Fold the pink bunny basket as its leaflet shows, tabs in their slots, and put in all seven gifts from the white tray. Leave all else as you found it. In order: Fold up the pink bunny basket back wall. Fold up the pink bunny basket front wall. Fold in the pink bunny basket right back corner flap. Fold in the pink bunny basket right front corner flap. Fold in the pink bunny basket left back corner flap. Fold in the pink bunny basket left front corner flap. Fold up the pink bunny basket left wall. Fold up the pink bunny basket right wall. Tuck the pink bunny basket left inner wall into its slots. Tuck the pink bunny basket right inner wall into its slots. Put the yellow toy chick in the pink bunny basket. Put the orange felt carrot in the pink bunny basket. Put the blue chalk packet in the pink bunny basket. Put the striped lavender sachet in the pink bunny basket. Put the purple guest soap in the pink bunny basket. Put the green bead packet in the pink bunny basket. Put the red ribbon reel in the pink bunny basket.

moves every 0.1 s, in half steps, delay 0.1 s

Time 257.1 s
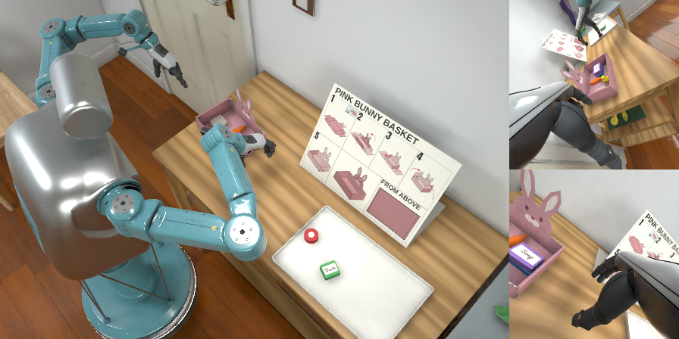C556 R480792453501600502585498552073t515503625i521591626m504590625e475752371 L406787541499600500413499549072t515512623i516394623m507456575e317751563

R573502378499508502500
R575502379500508500500
R575504379498508499500
R574506381498508499500
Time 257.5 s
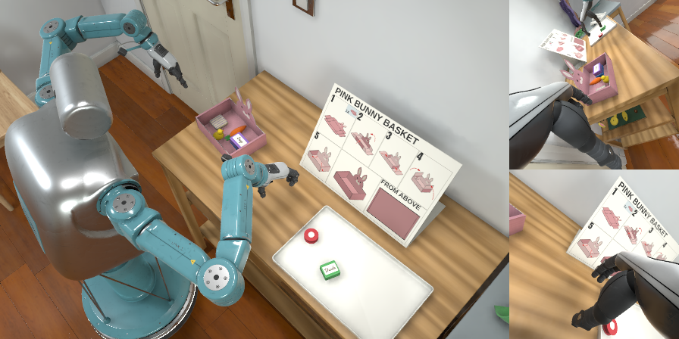C556 R495792427501600501588499547073t515502625i521591626m504591625e462753345 L406787540499600500413499549072t515512623i516394623m507456575e317751563

R572510380500510500500
R573512378500510500500
R573514378500508500500
R574514381500508500500e465504474
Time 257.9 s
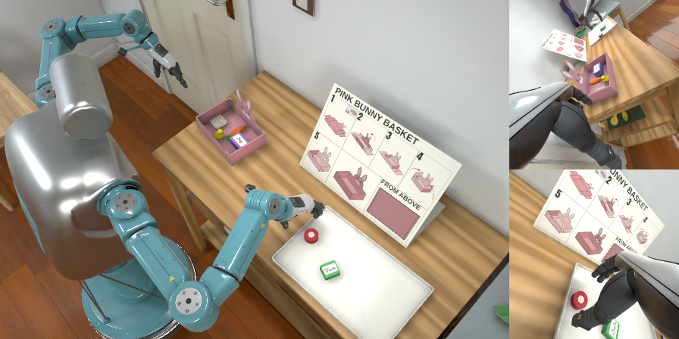C556 R511794401501600501591499542073t515502625i521591626m504591625e448752331 L406787541499600500413499549072t515512623i516394623m507456575e317751563

R572514380499508497500
R572514380499508497500
R568514387498508499500
R543508429
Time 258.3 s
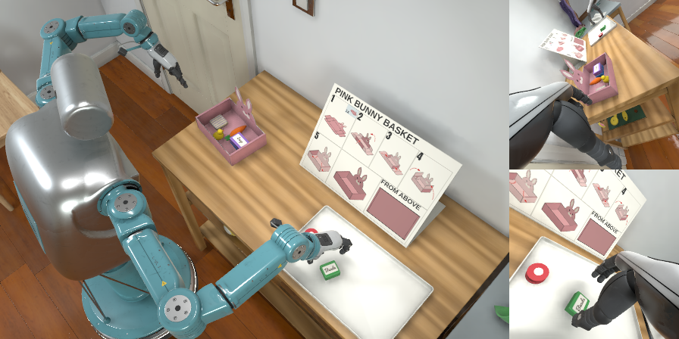C556 R526797375501600501593499536073t515502625i521591626m504591625e442752327 L406787541499600500413499549072t515512623i516394623m507456575e317752563

R516504474
hold
R499500502
hold
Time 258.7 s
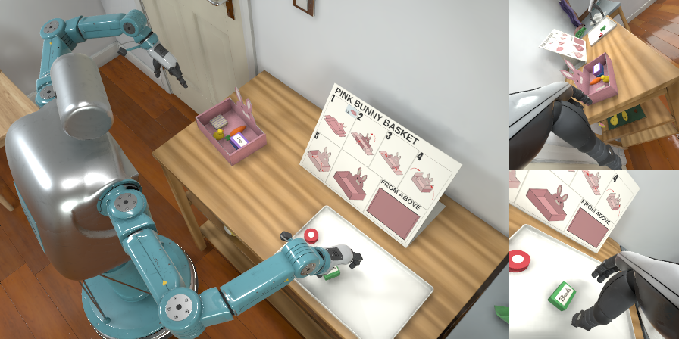C556 R530798369501600501594499535073t515502625i521591626m504591625e442752327 L406787541499600500413499549072t515512623i516394623m507456575e317752563

hold
R499500502
R499500502
R499500502
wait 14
R492526521t500501500i500499500m500497500
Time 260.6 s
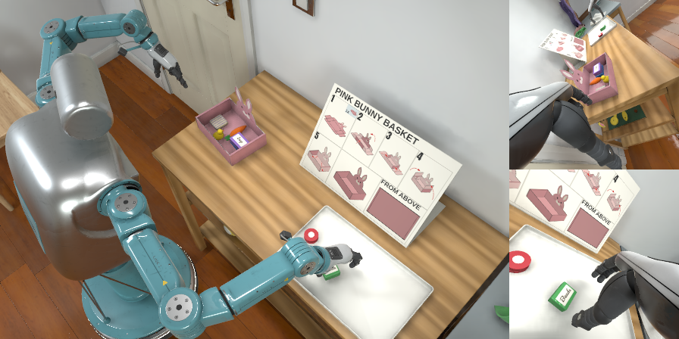C556 R529798370501600501594499535073t515502625i521591626m504591625e442752327 L406787541499600500413499549072t515512623i516394623m507456575e317752563

R486552537500502500500t500504500i500497500m500495500
R488560530
R493552512t500504500i500497500m500495500
R497544503t500504500i500497500m500495500
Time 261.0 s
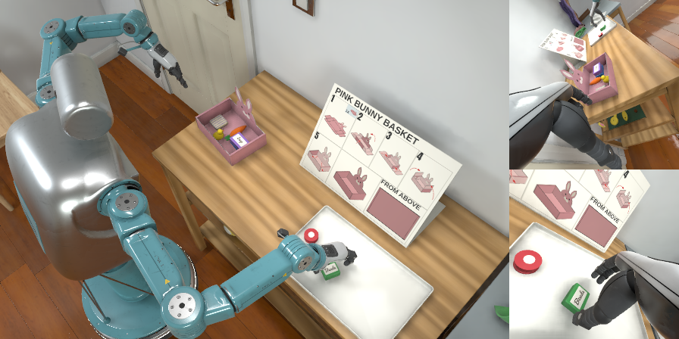C556 R528806375501600500594499534067t515505625i521589626m504586625e443752328 L406788541499600500413499549072t515512623i516394623m507456575e317752563

R499536502i500497500m500495500
R502528501t500504500i500497500m500495500
R501520498i500496500m500495500
Rt500504500m500495500
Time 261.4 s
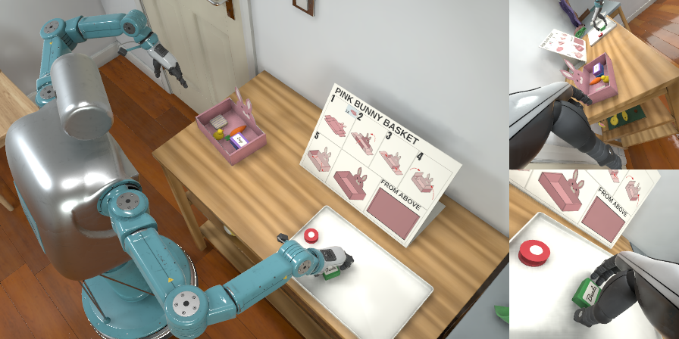C556 R527814375501600500594499535059t515509625i521585626m504581626e444753328 L406787541499600500413499549072t515512623i516394623m507456575e317752563

R500502500t500504500i500496500m500495500
Rt500504500i500496500m500495500
Rt500504500i500496500m500495500
Rt500504500i500495500m500494500
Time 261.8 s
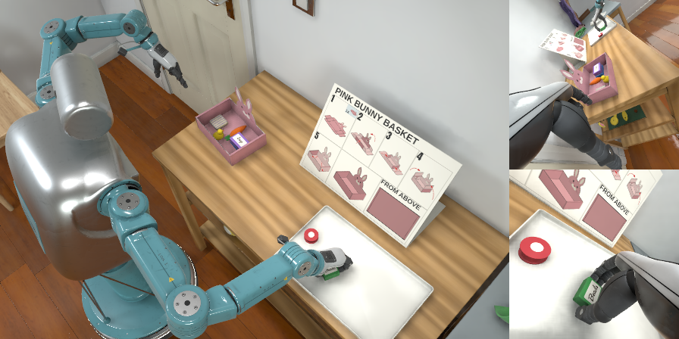C556 R527815375501600501594499534049t515513625i521581626m504575626e444753328 L406787541499600500413499549072t515512623i516394623m507456575e317752563

Rt500504500i500495500m500498500
Rt500499500i500494500m500500499
Ri500494499
Ri500494500
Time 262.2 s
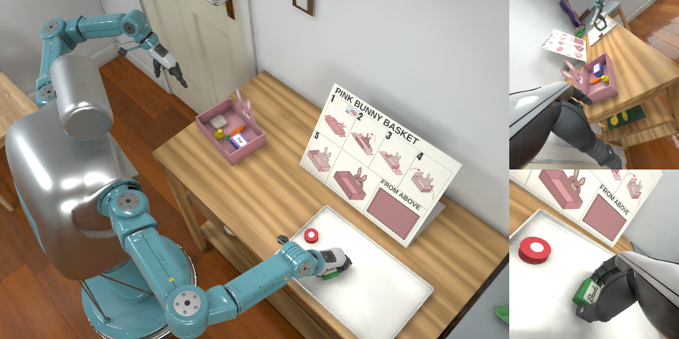C556 R527815375501600501594499535044t516515625i521575626m504572626e444753328 L406787541499600500413499549072t515512623i516394623m507456575e317752563

Ri500494500
Rt500506499i500498500m500499500
Rt500512499i500497499m500498500
Rt501517498i500494498m500496499
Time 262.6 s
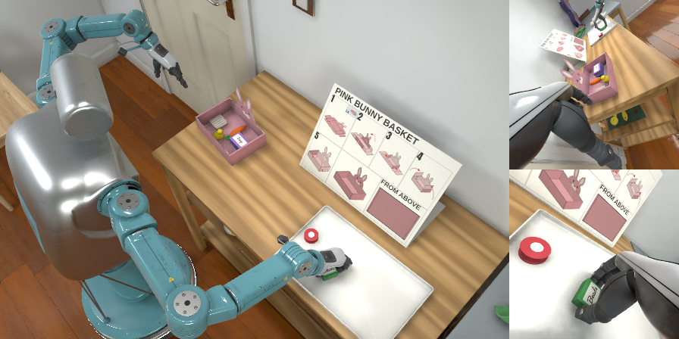C556 R527815375501600501594499534043t515513625i521570626m504572625e444753328 L406787541499600500413499549072t515512623i516394623m507456575e317752563

Rt501514498i500492498
Rt501514498i500489498m500494499
hold
hold
R500492500
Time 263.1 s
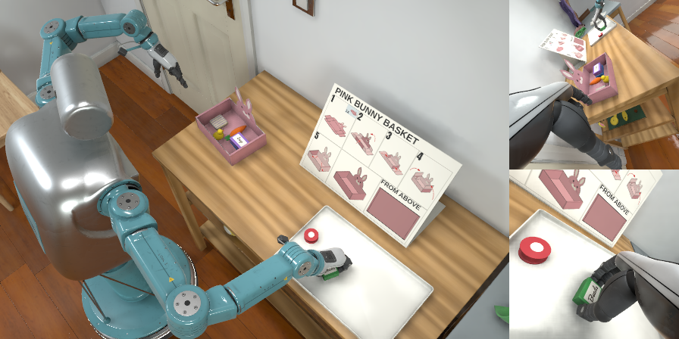C556 R527815375501600501594499534040t515516625i521571626m504571625e444753328 L406787541499600500413499549072t515512623i516394623m507456575e317752563

R500480500
R497454501
R495428509
R476428540
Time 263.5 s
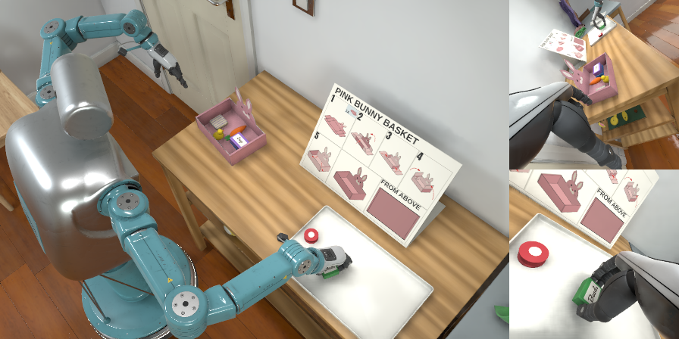C556 R527811375501600501594499534040t515516625i521571626m504571625e443752328 L406787541499600500413499549072t515512623i516394623m507456575e317752563

R452444578500496500500e504504501
R436464604500494500500
R429476616500494500500
R426482619502494501500
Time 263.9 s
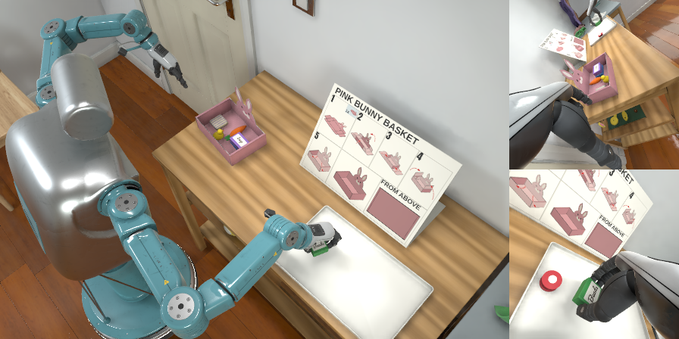C556 R519798389502600501593498536040t515516625i521571626m504571625e444752328 L406788541499600500413499549072t515512623i516394623m507456575e317752564

R426484619502492501500
R426484619500492500500
R425486621499492502500e570498564
R425488621499494502500
